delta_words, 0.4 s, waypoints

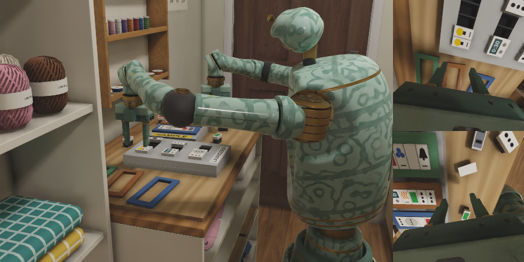R 72 437 1548, -1 100 -1, 100 1 1, 53. L -189 425 1202, 0 100 0, 95 0 -30, 53. Base. Camera 532, 0 31 95, 100 0 0

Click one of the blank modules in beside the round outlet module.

R right 32 down 4 away 55 ccw 5 tipright 1 L right 0 B500500500
